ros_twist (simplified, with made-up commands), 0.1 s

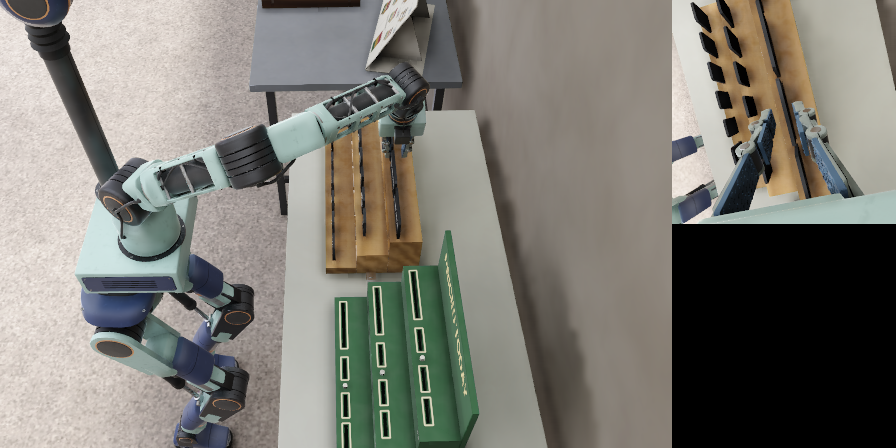R 584 186 241, 1 32 -95, 100 1 1, 26. Base. Camera 447 -860 1310, 0 61 -79, 100 -1 -1

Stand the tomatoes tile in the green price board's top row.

twist: {linear: {x: -0.001, y: 0.010, z: -0.086}, angular: {x: 0.00, y: 0.04, z: -0.04}}
gripper: {position: 0.026}
cmd_vel: {linear: {x: 0.000, y: 0.000}, angular: {z: 0.00}}
